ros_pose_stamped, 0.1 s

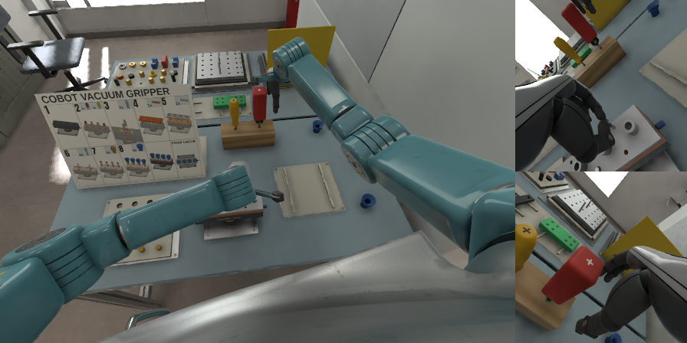R 651 -249 187, 0 0 -100, 98 -20 0, 75, tips 15 2 124, 24 92 125, 6 92 125. L 400 -75 115, 0 0 -100, -98 18 0, 0, tips 18 -35 106, 19 -53 108, 7 -43 67. Base. Head -17 56. Camera 88 -21 673, 53 -17 -83, -30 -96 0
right_pose: {position: {x: 0.6511, y: -0.2488, z: 0.1870}, orientation: {x: -0.774, y: -0.633, z: 0.002, w: 0.001}}
right_gripper: {position: 0.0747}
right_thumb: {thumb_x: 0.0150, thumb_y: 0.0019, thumb_z: 0.1242}
right_index: {index_x: 0.0242, index_y: 0.0915, index_z: 0.1255}
right_middle: {middle_x: 0.0063, middle_y: 0.0916, middle_z: 0.1253}
left_pose: {position: {x: 0.3998, y: -0.0755, z: 0.1155}, orientation: {x: 0.642, y: -0.767, z: -0.001, w: 0.001}}
left_gripper: {position: 0.0000}
left_thumb: {thumb_x: 0.0180, thumb_y: -0.0350, thumb_z: 0.1060}
left_index: {index_x: 0.0195, index_y: -0.0535, index_z: 0.1084}
left_middle: {middle_x: 0.0065, middle_y: -0.0434, middle_z: 0.0673}
base: {forward: 0.0000, left: 0.0000, turn_left: 0.000}
head: {pan: -0.301, tilt: 0.977}

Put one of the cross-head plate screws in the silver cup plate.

right_pose: {position: {x: 0.6511, y: -0.2488, z: 0.1870}, orientation: {x: -0.774, y: -0.633, z: 0.001, w: 0.001}}
right_thumb: {thumb_x: 0.0150, thumb_y: 0.0014, thumb_z: 0.1242}
right_index: {index_x: 0.0242, index_y: 0.0913, index_z: 0.1255}
right_middle: {middle_x: 0.0063, middle_y: 0.0914, middle_z: 0.1253}
left_pose: {position: {x: 0.3990, y: -0.0740, z: 0.1079}, orientation: {x: 0.642, y: -0.767, z: -0.001, w: 0.001}}
left_thumb: {thumb_x: 0.0183, thumb_y: -0.0371, thumb_z: 0.1048}
left_index: {index_x: 0.0198, index_y: -0.0508, index_z: 0.1070}
left_middle: {middle_x: 0.0065, middle_y: -0.0434, middle_z: 0.0677}
head: {pan: -0.298, tilt: 0.975}
